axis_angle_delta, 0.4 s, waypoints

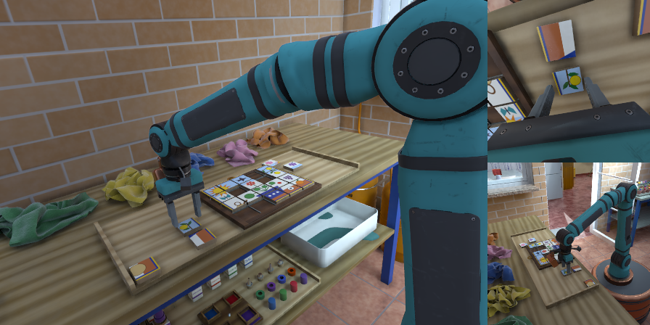R 640 169 51, 0 0 -100, -6 100 0, 58. Camera -20 380 457, 79 -49 -37, -55 -83 -9

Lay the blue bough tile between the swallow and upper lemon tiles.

position: 0.0 0.0 -1.9; rotation: 0.99 0.15 0.06 0.1
